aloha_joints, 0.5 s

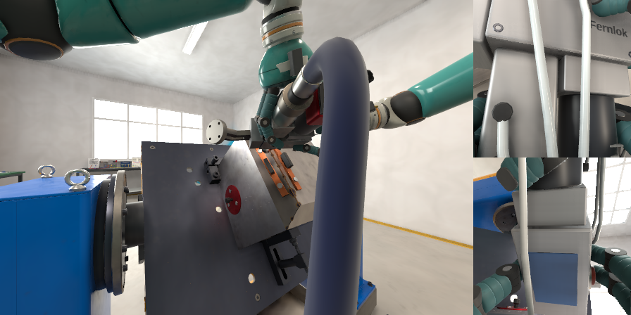R joints 112 65 -115 73 24 60 82, 588 -120 1152, 12 97 -23, 13 21 97, 54, tips 0 -29 146, 12 39 146, -12 46 146. L joints 109 31 -59 90 -102 89 -1, 503 -90 1142, 41 -24 -88, 5 -96 29, 71, tips 0 51 144, 12 -39 146, -12 -35 145. Torso joints 474. Base. Head 3 0. Camera 199 5 1099, 100 5 0, 5 -100 0
[1.894, 0.533, -1.022, 1.568, -1.776, 1.550, -0.018, 0.56, 0.000, 0.051, 0.144, 0.012, -0.039, 0.146, -0.012, -0.035, 0.145, 1.961, 1.141, -2.001, 1.281, 0.423, 1.039, 1.424, 0.43, 0.000, -0.029, 0.146, 0.012, 0.039, 0.146, -0.012, 0.046, 0.146, 0.474, 0.000, 0.000, 0.000, 0.051, -0.002]

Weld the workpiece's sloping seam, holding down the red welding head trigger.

[1.903, 0.529, -1.021, 1.582, -1.767, 1.567, 0.000, 0.45, 0.000, 0.023, 0.142, 0.012, -0.016, 0.142, -0.012, -0.015, 0.142, 1.959, 1.167, -2.002, 1.324, 0.423, 1.020, 1.413, 0.31, 0.000, -0.003, 0.137, 0.012, 0.015, 0.141, -0.012, 0.028, 0.144, 0.474, 0.000, 0.000, 0.000, 0.051, -0.002]
